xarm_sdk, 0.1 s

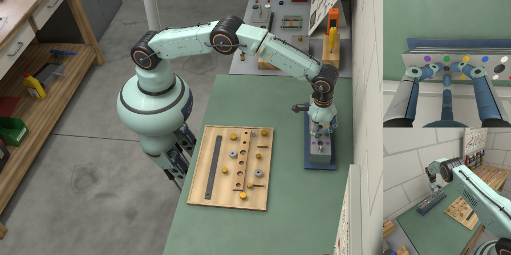R 650 -170 89, -1 0 -100, 45 90 -1, 20, tips 0 -18 147, 16 9 147, -16 9 146. Base. Camera 614 -1221 1270, -27 63 -72, 96 23 -16
arm.set_servo_cartesian([649.9, -170.0, 89.4, -179.5, -0.4, 153.6])
arm.set_gripper_position(121)
arm.move_thumb(0.0, -18.3, 146.9)
arm.move_index(15.6, 8.8, 146.8)
arm.move_middle(-15.7, 9.0, 146.3)
base.move(0.0, 0.0, 0.0)

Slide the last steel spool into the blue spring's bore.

arm.set_servo_cartesian([618.1, -167.5, 96.9, -179.5, -0.4, 152.6])
arm.set_gripper_position(119)
arm.move_thumb(0.0, -18.2, 146.9)
arm.move_index(15.6, 8.6, 146.9)
arm.move_middle(-15.7, 8.6, 146.3)
base.move(0.0, 0.2, 0.0)
